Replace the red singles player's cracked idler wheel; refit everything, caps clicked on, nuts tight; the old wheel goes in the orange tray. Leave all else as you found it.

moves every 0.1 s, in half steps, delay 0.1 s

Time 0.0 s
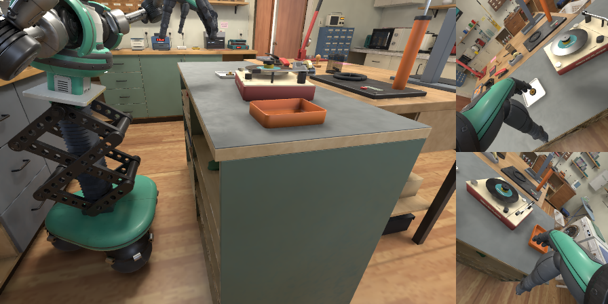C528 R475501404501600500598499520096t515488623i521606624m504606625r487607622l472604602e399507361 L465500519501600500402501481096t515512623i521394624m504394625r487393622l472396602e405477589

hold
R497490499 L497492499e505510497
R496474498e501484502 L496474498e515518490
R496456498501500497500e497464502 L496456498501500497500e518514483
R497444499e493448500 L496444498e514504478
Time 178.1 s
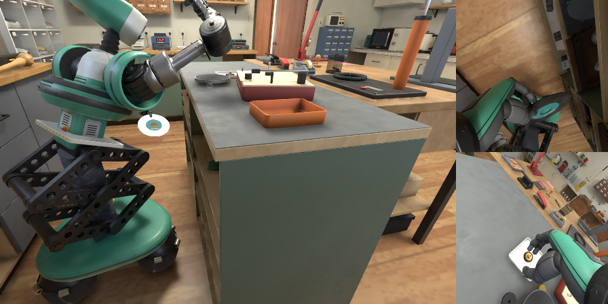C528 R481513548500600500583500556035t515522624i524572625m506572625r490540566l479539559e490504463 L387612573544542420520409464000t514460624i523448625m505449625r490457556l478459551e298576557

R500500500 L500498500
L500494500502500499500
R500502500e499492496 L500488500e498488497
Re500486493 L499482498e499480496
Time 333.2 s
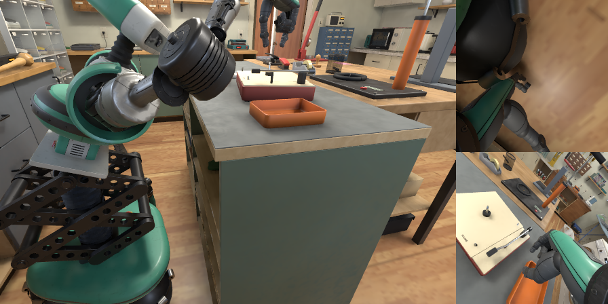C528 R530505420500600500591500541022t515521625i515572626m507544574r490540566l479539559e488511347 L385738523499567574500426567096t517537607i521370607m503398623r488369604l470377586e363608503

Lm500517502
Lm501516501
Lm501511500
hold
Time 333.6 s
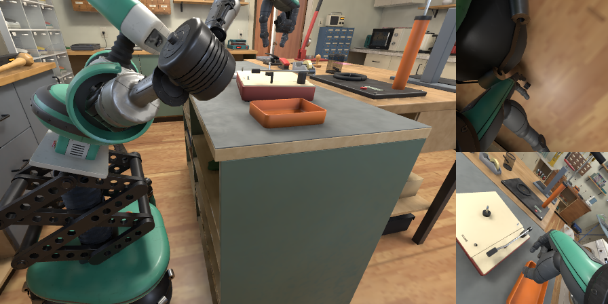C528 R530505420500600500591500541022t515521625i515572626m507544574r490540566l479539559e488511347 L385738523499567574500426567096t517537607i521370607m504420626r488369604l470377586e363608503

hold
Lm500501500 B501501500
B504507502
B509517505
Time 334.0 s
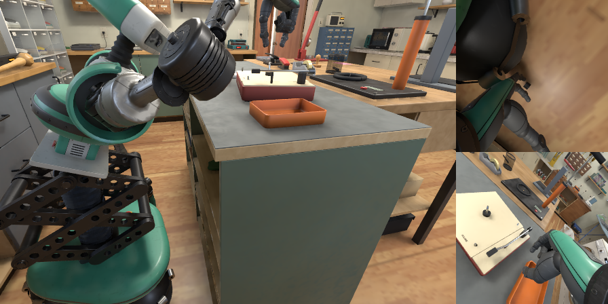C528 R530505420500600500591500541022t515521625i515572626m507544574r490540566l479539559e488511348 L385738523499567574500426567096t517537607i521370607m504426625r488369604l470377586e363608503

B513523507
B511519506
hold
L500494500502500499500
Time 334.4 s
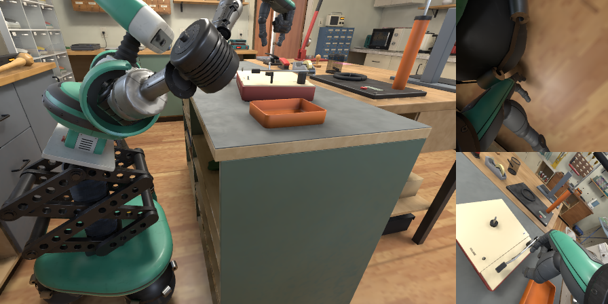C528 R531505434500600499591500542022t515521625i515573626m507544574r490540566l479539559e490511358 L383739533498567574499426567096t517537607i521370607m504426625r488369604l470377586e362608511

hold
hold
hold
hold
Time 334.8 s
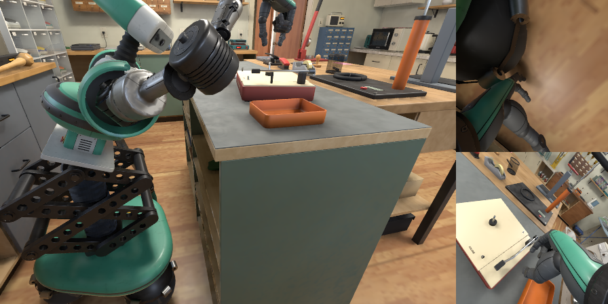C528 R531505432500600500591500542022t515521625i515572626m507544574r490540566l479539559e490511358 L383738532498567574499426567096t517537607i521370607m504426625r488369604l470377586e362608511

hold
hold
hold
L499502498500496500500
L498504497500492500500
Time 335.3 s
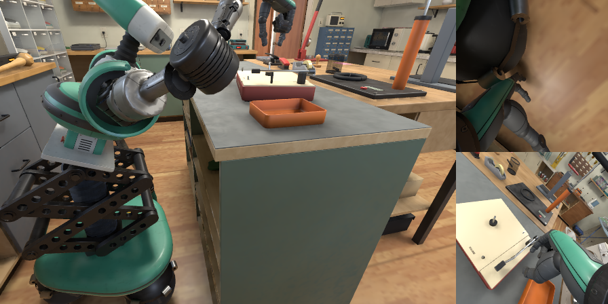C528 R531505432500600500591500542022t515521625i515573626m507544574r490540566l479539559e490511358 L384738532498567574499426567096t517537607i521370607m504426625r488369604l470377586e362608511

L498506494500490500500
L498506494500490500500
L498506494500490500500
L498504497500492500500
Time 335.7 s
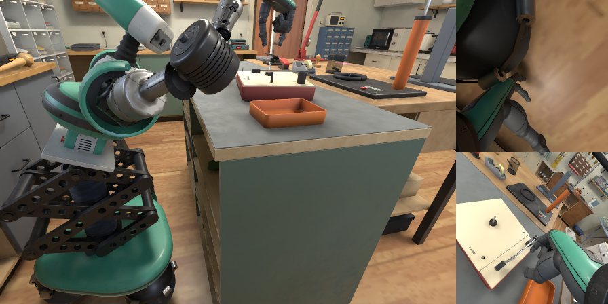C528 R531505432500600500591500542022t515521625i515573626m507544574r490540566l479539559e490511358 L383740531494567574495426567096t517537607i521370607m504426625r488369604l470377586e364609510

L498504497500492500500
L497506495500490500500
L498506494500490500500
L498506494500490500500
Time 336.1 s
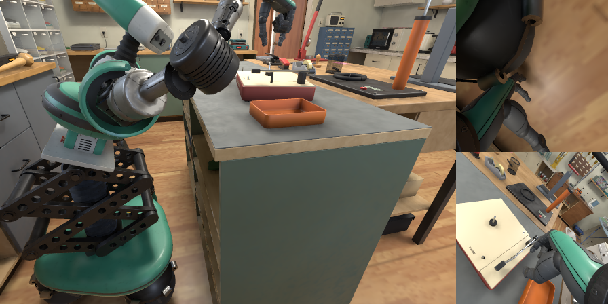C528 R531505432500600500591500542022t515521625i515572626m507544574r490540566l479539559e490511358 L382741530489567574490426566096t517537607i521370607m504426625r488369604l470377586e365610509

L498506497500490500500
L498506497499490498500
L498504497500490500500
L497504495500492500500
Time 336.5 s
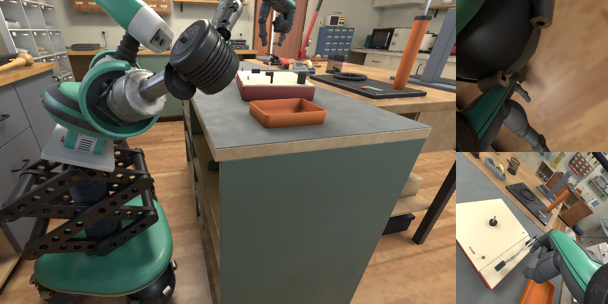C528 R531505432500600500591500542022t515521625i515573626m507544574r490540566l479539559e490511358 L381742529484567572485426565096t517537607i521370607m504426625r488369604l470377585e368611507

L497504495500492500500
L498504497500494500500
L499502498500496500500
hold
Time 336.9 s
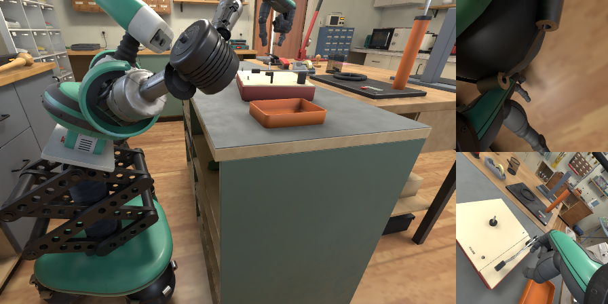C528 R531505432500600500591500542022t515521625i515573626m507544574r490540566l479539559e490511358 L381743529479567571482426564096t517537607i521371607m504426625r488369604l470376585e370612506

hold
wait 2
L502500499
Le499502484
Le498504472
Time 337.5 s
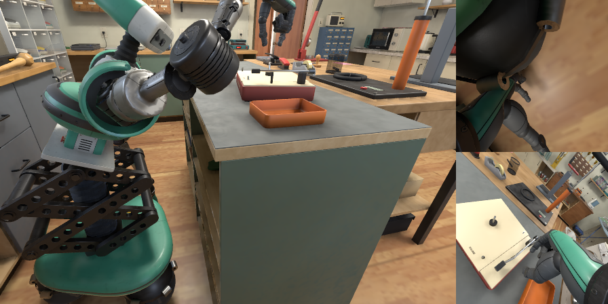C528 R531505432500600500591500542022t515521625i515572626m507544574r490540566l479539559e490511358 L381743529479567571481426564096t517537607i521371607m504426625r488369604l470376585e370612506

L501500497e499504470
Le501502473
Le501502473
Le505502472
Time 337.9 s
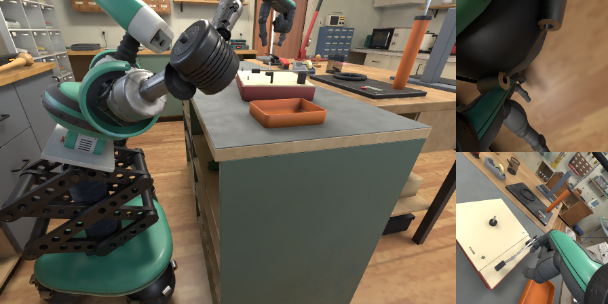C528 R531505432500600500591500542022t515521625i515573626m507544574r490540566l479539559e490511358 L381743529479567571481426564096t517537607i521371607m504426625r488369604l470376585e370612501

L499500496e508502476
L499504496e515502487
L501510494e523504499
L501510494e527504504
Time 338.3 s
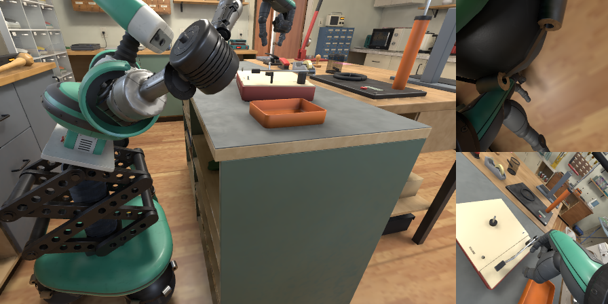C528 R531505432500600500591500542022t515521625i515572626m507544574r490540566l479539559e490511358 L381744529479567571481426564096t517537607i521371607m504426625r488369604l470376585e371613497

L499508496e524504503
L499506496e518502502
L499506496503500501500e516504501
L499506496e517504500
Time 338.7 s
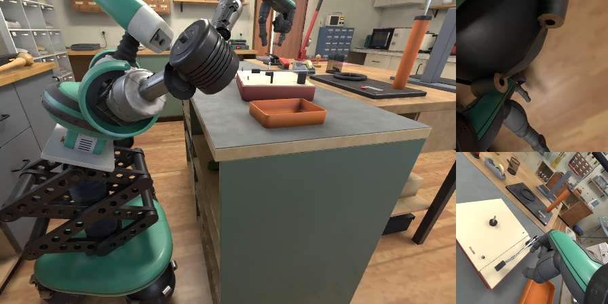C528 R531505432500600500591500542022t515521625i515572626m507544574r490540566l479539559e490511358 L381746529479567571481426564096t517537607i521371607m504426625r488369604l470376585e377614499

L499504496e518502502
L501504497e521500503
L501502497e523500501
L500502500i499499500
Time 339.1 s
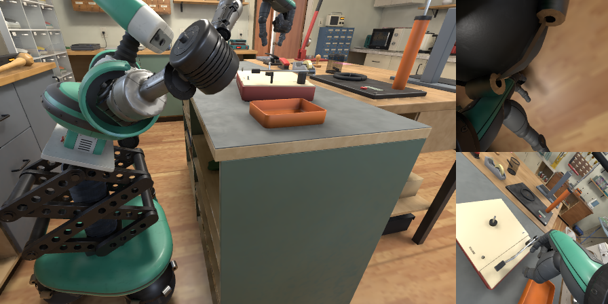C528 R531505432500600500591500542022t515521625i515573626m507544574r490540566l479539559e490511358 L381747529479567571481426565096t517537607i522371607m504426625r488369604l470376585e382614500

L502500499e530500509
L504500502504500499500e522500507
L504500499503500498500e507500503
L503500493502500499500e493500497
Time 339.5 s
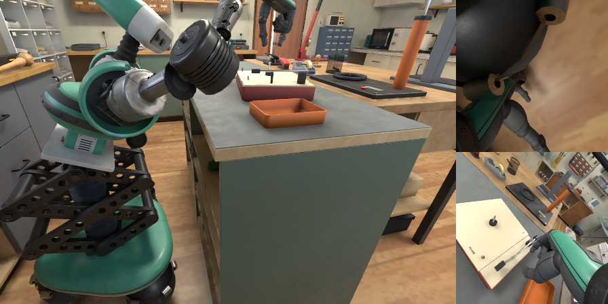C528 R531505432500600500591500542022t515521625i515573626m507544574r490540566l479539559e490511358 L381748529479567571481426564096t517537607i522371607m504426625r488369604l470376585e389614503

L503500493e491500494
Le492502491
hold
hold
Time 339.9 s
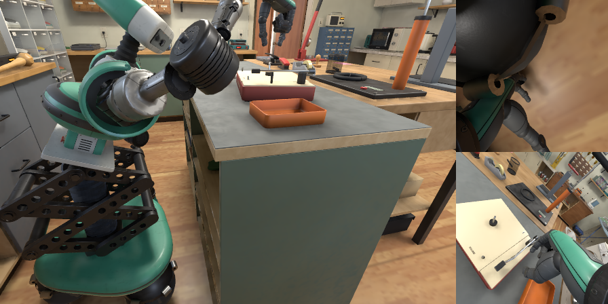C528 R531505432500600500591500542022t515521625i515573626m507544574r490540566l479539559e490511358 L381748529479567571481426564096t517537607i522371607m504426625r487369604l470376585e389614504

hold
Le486504473
L503498493e476504458
L501496494e472504451
